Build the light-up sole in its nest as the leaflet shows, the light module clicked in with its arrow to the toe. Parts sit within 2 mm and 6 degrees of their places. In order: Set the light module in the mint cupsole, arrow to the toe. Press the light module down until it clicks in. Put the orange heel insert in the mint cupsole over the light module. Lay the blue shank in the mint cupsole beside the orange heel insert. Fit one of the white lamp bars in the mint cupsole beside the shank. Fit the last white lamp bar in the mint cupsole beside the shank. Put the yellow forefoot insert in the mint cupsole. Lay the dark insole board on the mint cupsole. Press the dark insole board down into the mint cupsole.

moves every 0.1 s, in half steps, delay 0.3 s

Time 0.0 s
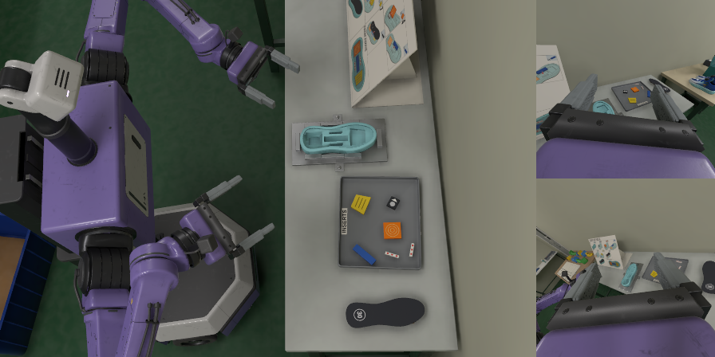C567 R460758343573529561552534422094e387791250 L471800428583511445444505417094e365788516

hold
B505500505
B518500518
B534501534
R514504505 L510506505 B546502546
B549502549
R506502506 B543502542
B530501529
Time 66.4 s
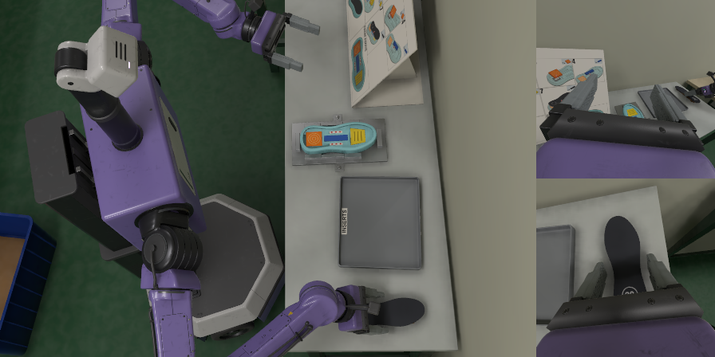C567 R519863309563577502504500400072e416806260 L485800453591511460459505409094e366788521

hold
hold
hold
hold
hold
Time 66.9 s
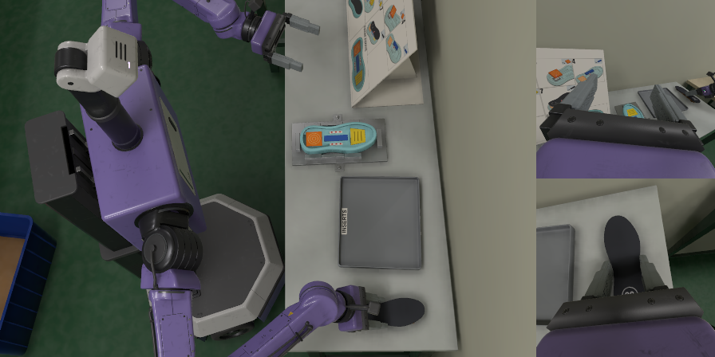C567 R519863309563577502504500400049e416806260 L485800453591511460459505409094e366788521

R500482504
R497468512500500500505
R492456537
R487456569
R482462601
R478468620
R475476630
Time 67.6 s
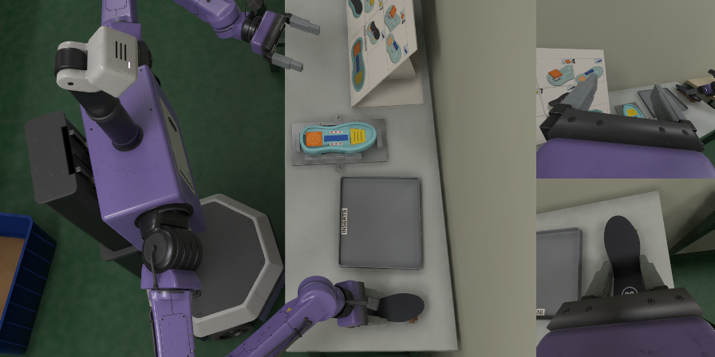C567 R518858313563577502504500400049e417806260 L485800453591511460459505409094e366788521

R474480634500502500500
R474484636
R474486636
R474488636e639422599
R472488638e629434614
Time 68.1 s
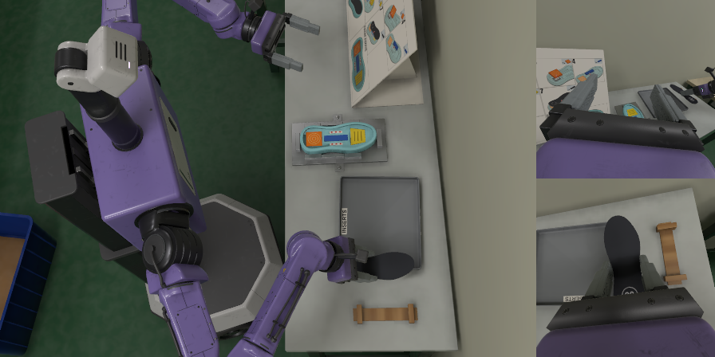C567 R513852340563577501503499400049e442793266 L485800453591511460459505409094e366788521

R472492638502500502500
R472492638
R472494638502502500500
R472494638
R472496640
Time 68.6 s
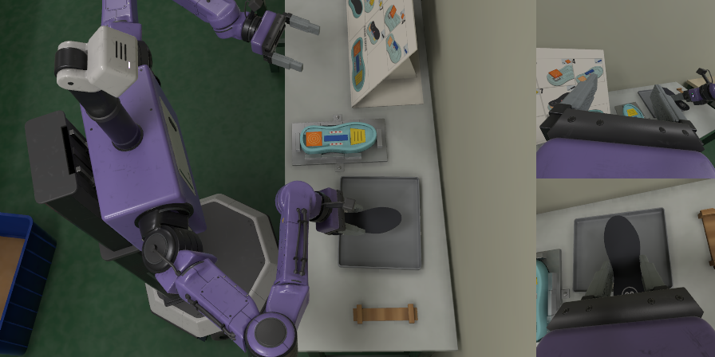C567 R508850365563577501502499400049e464780283 L485800453591511460459505409094e366788521

R472498638500500500500
R472502638
R472504636
R474508634502500500500
R475512628
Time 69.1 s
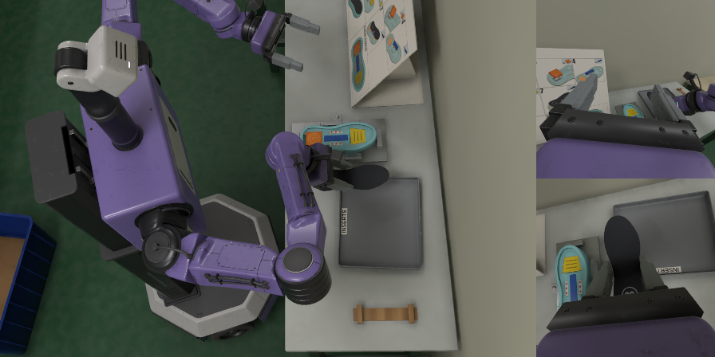C567 R503849393563577500500499400049e480775314 L485800453591511460459505409094e366788521

R479520610
R483528589
R488530555500500500500
R495528528
R499520508
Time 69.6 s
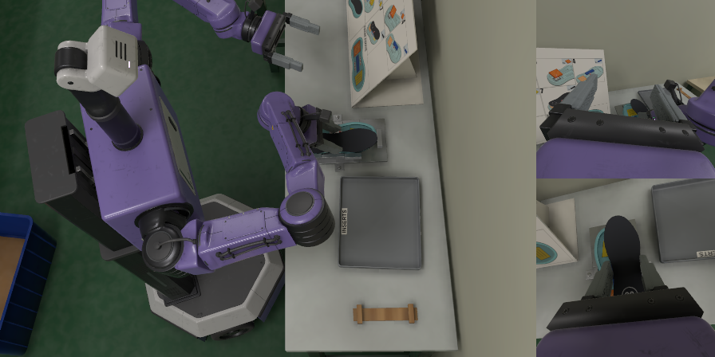C567 R498852419563578500500500400049e482778342 L485800453591511460459505409094e366788521

hold
hold
R500500500
hold
hold
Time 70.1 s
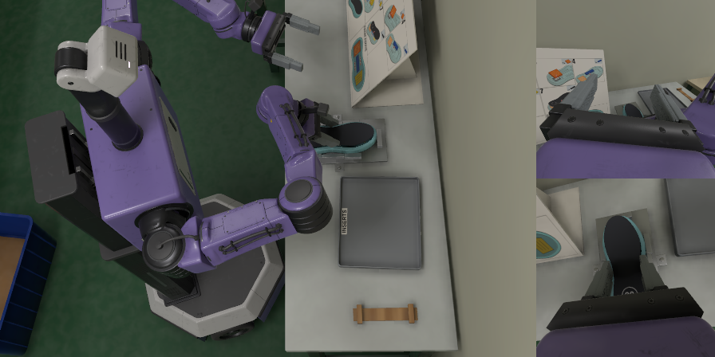C567 R497856425563578500500500400049e481782350 L485800453591511460459505409094e366788521

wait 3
R500502500
R498504498
R498506498
R498508498
hold
R500504500
R500502500
R500502500500500500510
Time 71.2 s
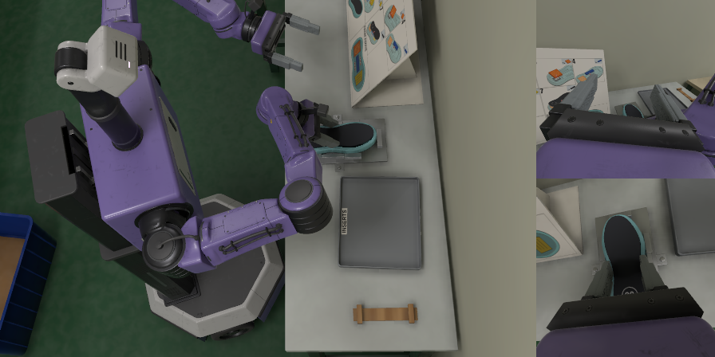C567 R496857424563578500500500400049e481782350 L485800453591511460459505409094e366788521

R500500500500502500507
hold
hold
hold
hold
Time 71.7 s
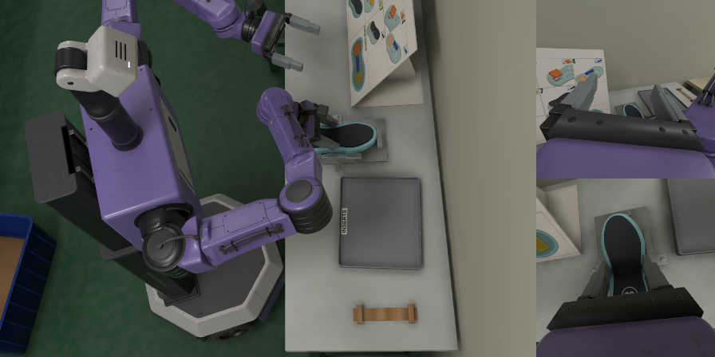C567 R496858424563578499500500400056e481783350 L485800453591511460459505409094e366788521

R500492500
R500486500
R502486500
R504492498500498500462
hold
R502502500
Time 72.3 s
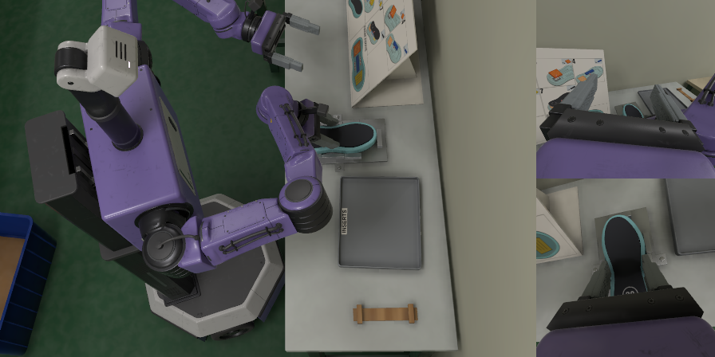C567 R497856425563578499499500400056e481782350 L485800453591511460459505409094e366788521

R500506500
R500510500
R500512500
R500514500
R500514500
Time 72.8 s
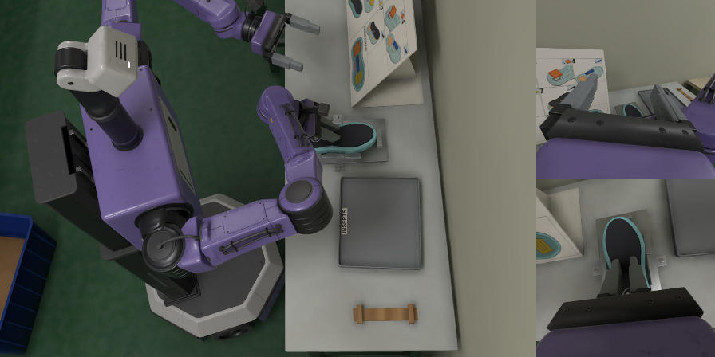C567 R497857424563578500500500400018e481782349 L485800453591511460459505409094e366788521

R500516500
R498518500
R496516500
R494516499
R492514499
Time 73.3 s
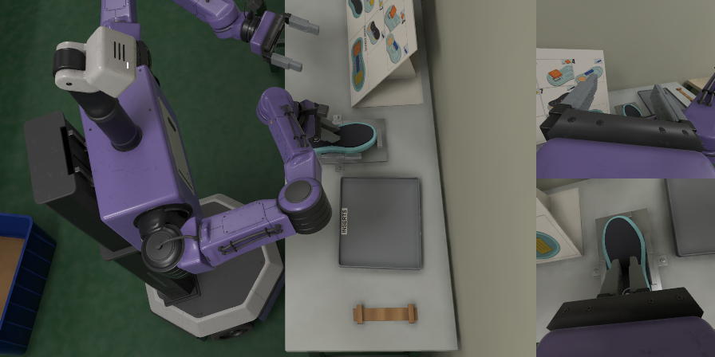C567 R497857425564577500500500400017e481782350 L485800453591511460459505409094e366788521

R490514499500500504500
hold
R494510499
hold
R500504500
